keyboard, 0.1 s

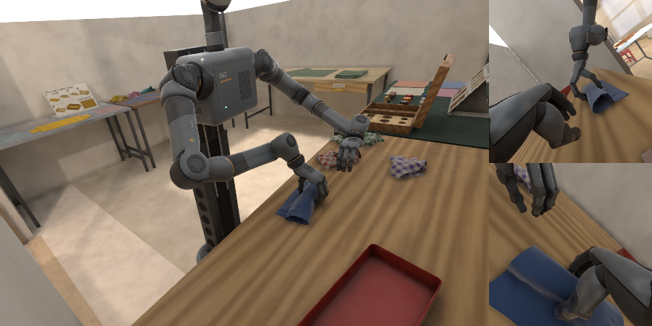R 195 555 741, -2 100 2, 85 2 -52, 52, tips 16 3 123, 26 72 125, 6 72 125, -15 69 121. L 336 516 846, -27 86 -43, 46 50 73, 23, tips 17 -27 123, 25 -66 125, 6 -66 124, -14 -66 121. Base. Camera 1379, -5 47 88, 99 11 0

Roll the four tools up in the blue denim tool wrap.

R> r6 s1 l1 x23
